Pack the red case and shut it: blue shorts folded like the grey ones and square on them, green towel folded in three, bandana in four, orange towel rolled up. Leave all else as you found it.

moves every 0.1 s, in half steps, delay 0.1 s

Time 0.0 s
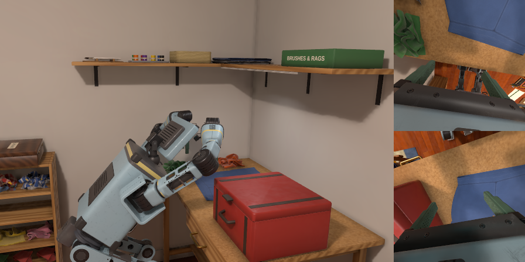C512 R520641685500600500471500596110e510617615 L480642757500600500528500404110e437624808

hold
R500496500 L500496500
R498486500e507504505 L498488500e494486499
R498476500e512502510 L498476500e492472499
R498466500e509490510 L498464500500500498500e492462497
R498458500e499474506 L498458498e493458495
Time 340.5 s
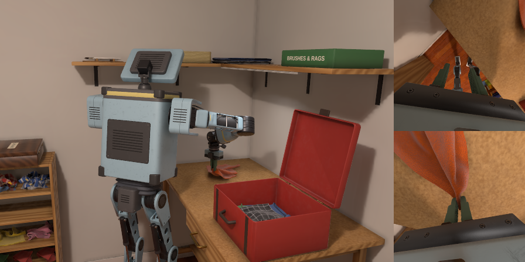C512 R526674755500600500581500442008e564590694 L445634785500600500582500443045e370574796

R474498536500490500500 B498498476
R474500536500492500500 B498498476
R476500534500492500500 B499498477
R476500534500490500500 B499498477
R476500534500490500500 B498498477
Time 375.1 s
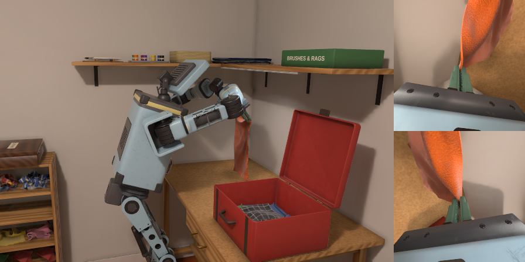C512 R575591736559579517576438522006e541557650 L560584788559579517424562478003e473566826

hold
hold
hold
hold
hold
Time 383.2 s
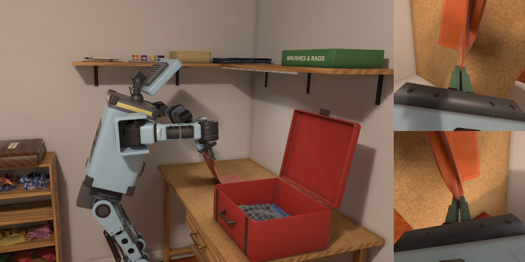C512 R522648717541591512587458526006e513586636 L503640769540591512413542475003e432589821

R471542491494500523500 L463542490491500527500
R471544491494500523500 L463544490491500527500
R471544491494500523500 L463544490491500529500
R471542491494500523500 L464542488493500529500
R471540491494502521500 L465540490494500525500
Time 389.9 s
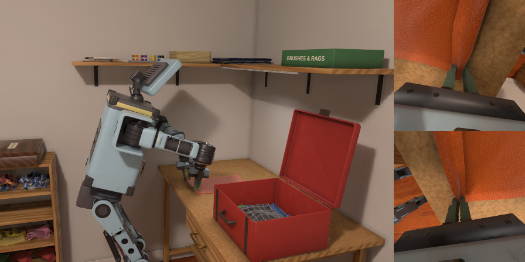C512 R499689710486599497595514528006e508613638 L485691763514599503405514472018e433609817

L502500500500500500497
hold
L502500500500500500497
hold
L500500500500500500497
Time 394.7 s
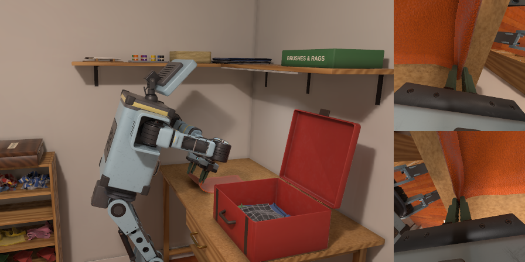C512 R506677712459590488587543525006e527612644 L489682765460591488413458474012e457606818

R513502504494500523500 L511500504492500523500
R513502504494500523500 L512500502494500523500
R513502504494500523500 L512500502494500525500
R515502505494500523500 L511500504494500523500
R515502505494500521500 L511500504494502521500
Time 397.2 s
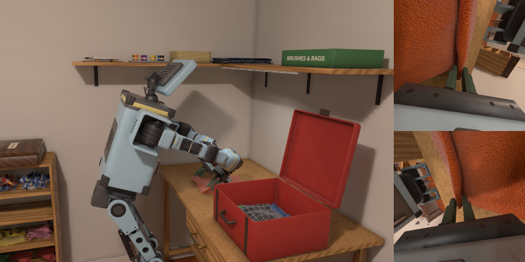C512 R518687715431570480567572519016e515620668 L499686768424562478441421482021e474617798

R510498502504500490500 L510498504501500496500
R515496505504500487506 L517496505501500494500
R517494505504500487500 L522496504501500492500e509486495
R517494505505500485508 L519496505504500490508
R511490508506500479500 L516490503505500483500
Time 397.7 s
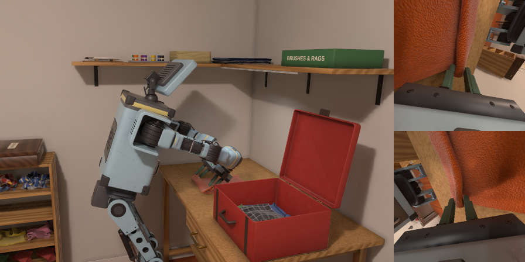C512 R521686716439577482574564522028e519617663 L502686768428566479436425481030e475615797

R503484509506500477507 L509484497509500473506
R499478508506500475500 L507480495510500467500
R501478508509500473507 L507478495510500465507
R498478510509500473500 L509478493510500467500
R499478508506500477500 L509480493507500469500
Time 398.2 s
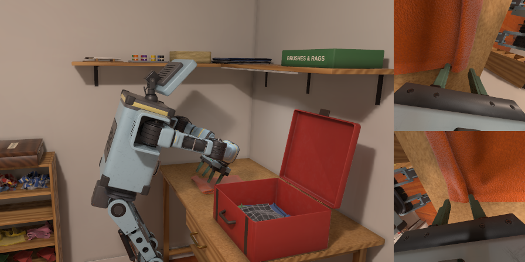C512 R522681719459590488587543525044e525610653 L505681768449585486419447476044e468607809

R499488506504500487500 L505488497503500480500
R500496502 L500496500
hold
hold
hold
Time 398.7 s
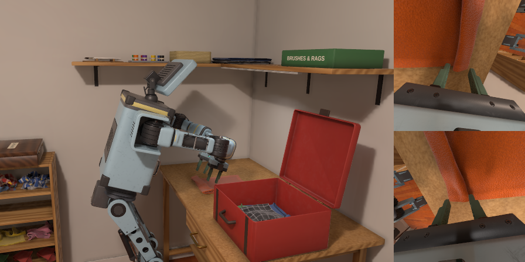C512 R522679720467594491590534526044e526608651 L506679767460591488413458475044e466605811

R490508498502500486500 L489506494504500487497e487488514
R478514496506500475496 L480512488509500471496
R472514497509500471500 L476512488510500465500
R472514497507500471500 L474512487510500465500
R472514495507500471500 L476514486510500465500
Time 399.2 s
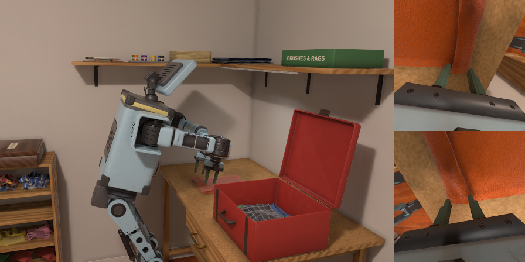C512 R517681719484599495595516528040e528606647 L502681765479598494406478473040e459603818

R474512496509500469496 L476514486510500465496
R474512498509500469500 L476510488510500465500
R474512498507500473500 L478510488507500469500
R484520499505500485500 L487518492503500480500
R496528499 L496526497
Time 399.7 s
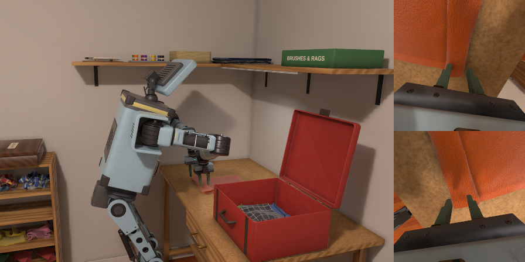C512 R510685718511599503595489528036e528606648 L495685761510599503405511472036e451606821

R502532500 L500530500
R502530500500500500496 L502528500500500500496e507508493
R500518500500500498500 L502516500
R500506500500500498496 L502504500500500498496
R502500500500500498500 L504500501
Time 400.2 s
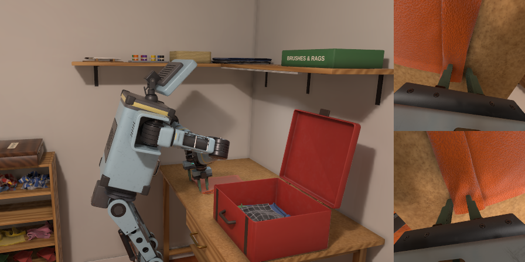C512 R510692718512599504595487527028e527609648 L496691761512599503405512472028e452607820

R504500501500500498496 L504502501500500498496
R504500501
R504500503500500500496 L502500500500500500496
R506498503 L504500503
R504498501500500500496 L504500503500500500496
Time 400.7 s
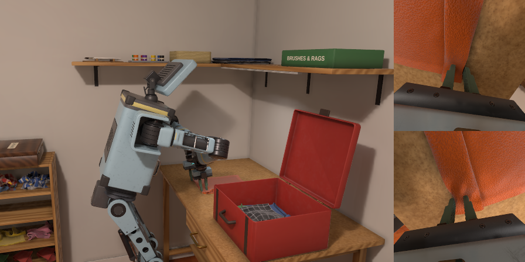C512 R510691718513599504595486527020e527609648 L496691761513599503405514472020e452608820

R504500501 L504500503
R504500501500500500497 L504500501500500500497
hold
hold
hold
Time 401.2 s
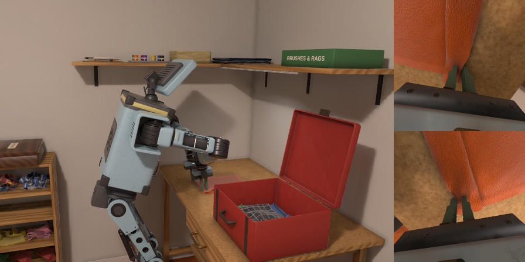C512 R511691719513599504595486527013e527609648 L497690762513599503405514472013e452607820

R502502500500500500497 L500502500500500500497
R502502500500500500496 L500502500500500500508
R500500500
L500500500500500500497
hold
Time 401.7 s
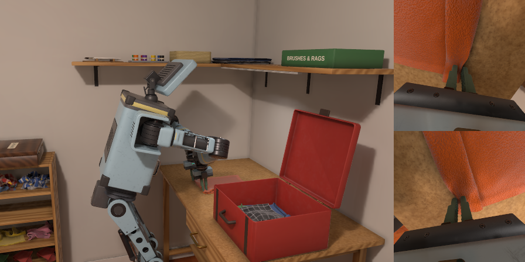C512 R511691719513599504595486527009e527609648 L497690762513599503405514472011e452607820

L502502500500500500508
hold
hold
R500502500500500500497 L500500500500500500497
hold
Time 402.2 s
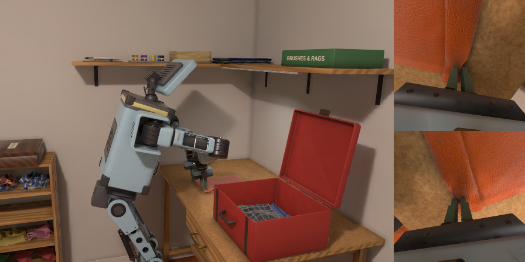C512 R511691719513599504595486527005e527609648 L497690762513599503405514472005e452607820

hold
R502500498500500500503 L502500500502500500503
R502500498500500500497 L502502500502500500497
R500500500500500500497 L500502500500500500497
hold
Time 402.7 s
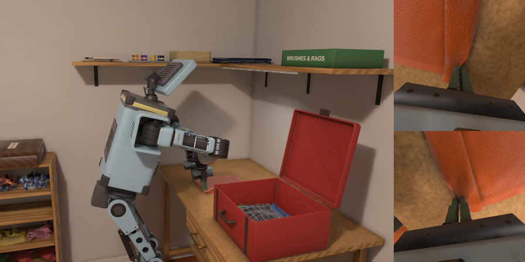C512 R511691719513599504595486527006e527609648 L497690762513599504405514472004e453608820

hold
R502502500500500500508
L500500502500500500508
hold
R500500500
hold
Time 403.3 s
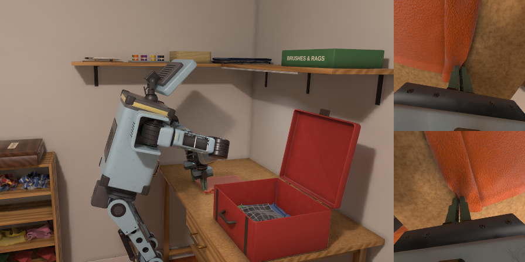C512 R511691719513599504595486527005e527609648 L497690762513599504405514472005e452607820

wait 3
R500492500496500511500 L502492500498500512500
R500480500492500523500 L502482500494500525500
R502476498491500529500 L504478501491500529500
R500478500493500531500 L504478501491500529500
R502480500493500531500 L506480503493500531500
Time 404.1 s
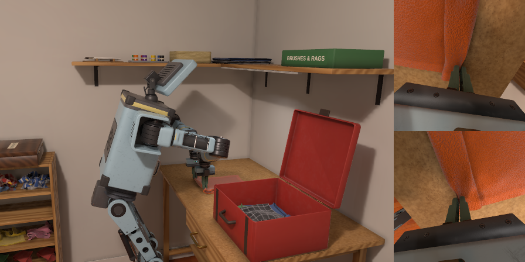C512 R512687719496600499596504528005e527608647 L498687762496600499404496472004e456604819

R506482501490500533500 L508484501490500533500
R506484503490500535500 L510486502490500533500
R506482503490500535500 L510484504490500533500
R506482503490500533500 L510484504490500533500
R508484503493500531500 L508484501493500531500e533500473
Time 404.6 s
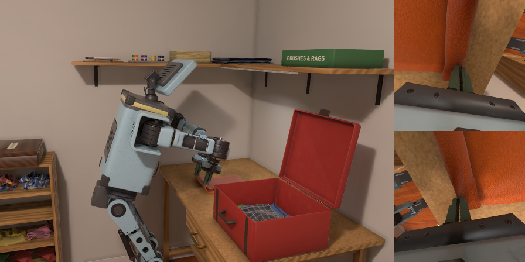C512 R513682719465593490590536526005e526610651 L500682763466593490410464474004e464605813

R504490501495500519508 L504490499495500519500
hold
R498500500
L500500502
hold
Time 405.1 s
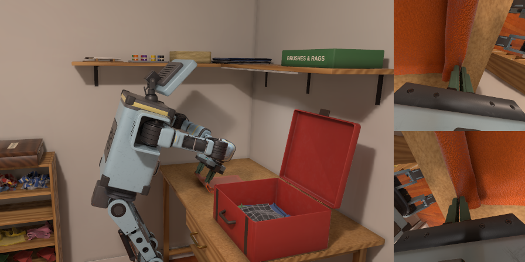C512 R514680719455588487585547524005e525611654 L501680763455588487415453475004e466605811

hold
hold
hold
R511486504499500504500 L512488502499500504500
R521474506499500508500 L521480506499500508500
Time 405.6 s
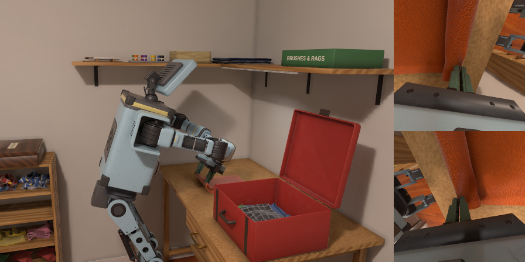C512 R515679720454588487584548524005e524611654 L502679763454588486416452475004e467604811

R515482505 L518484503
L506496501
hold
hold
hold
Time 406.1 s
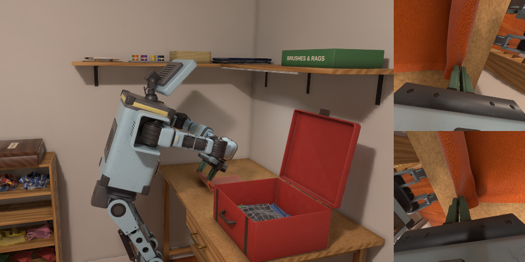C512 R517677720452587486583550524005e524610656 L504677764452587486417450476004e469604809

L500500500 B501500500
B510500500
B524500499
B536500499
B539500499
B532500499
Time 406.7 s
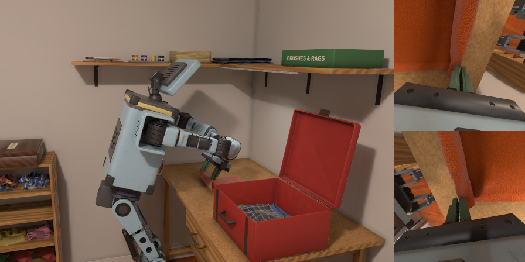C512 R528677723452587486584550524005e537610659 L515677767452587486417451476004e482604813

B516500499
R490494498 L490496496500500500500
hold
L498498500
hold
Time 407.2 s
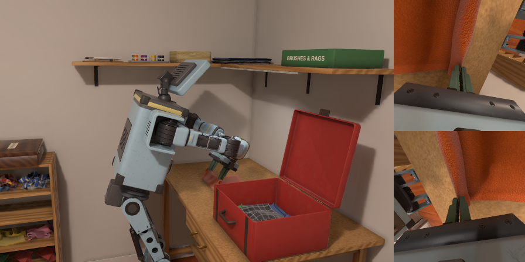C512 R533676725452587486584549524005e541610660 L520677768452587486417450476004e486604814

hold
hold
hold
R502504500499500508500 L502504502499500508500
R508510503495500515500 L508510503495500515500
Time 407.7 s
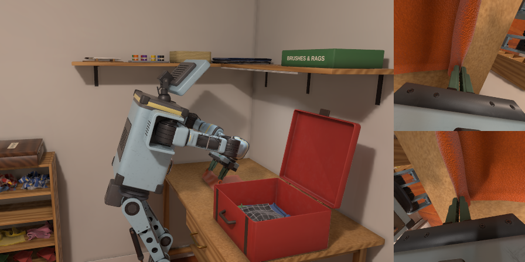C512 R534677725452586486583550524005e540610661 L521677768451586486417449476004e487604813

R509512506495500517500 L508512503495500517500
R510512504495498517500 L508510503495500515500
R508510503495498517500 L506510503495500515500
R506510503495500515500 L506510503495500517500
R504512503496500511500 L504512503498500514500
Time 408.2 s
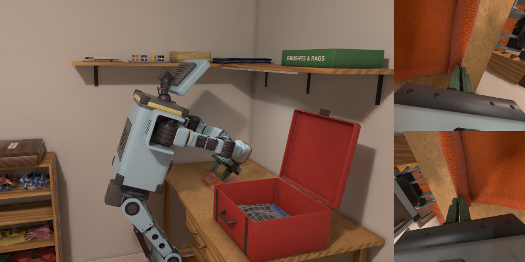C512 R536680726438576482573565521005e533615673 L523680769438576482427435479004e492610806

R500514500496500510500 L500514500499500508500
R496514499499500508500 L496514499499500506500
R496510499499500506500 L496512499499500506500
R498506500
hold
